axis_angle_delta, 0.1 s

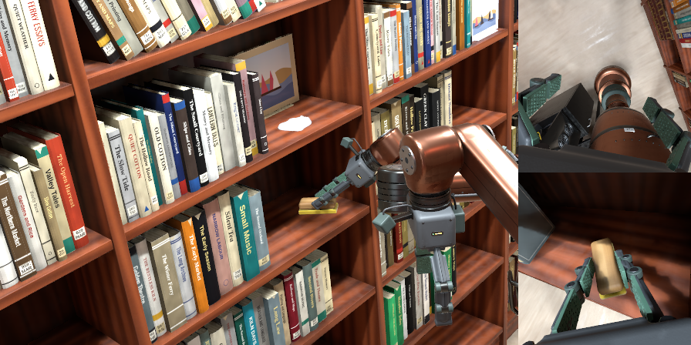R 582 -570 77, 76 -20 -61, -25 -97 0, 40. L 433 235 289, 0 0 -100, 0 -100 0, 138. Camera 629 1240 1027, 6 -90 -42, -99 0 -13

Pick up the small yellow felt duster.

right position: -3.1 4.8 4.2; rotation: 0.28 0.82 -0.50 7.0; gripper: 3.1
left position: 0.0 0.1 0.0; rotation: -0.73 -0.67 0.10 0.1
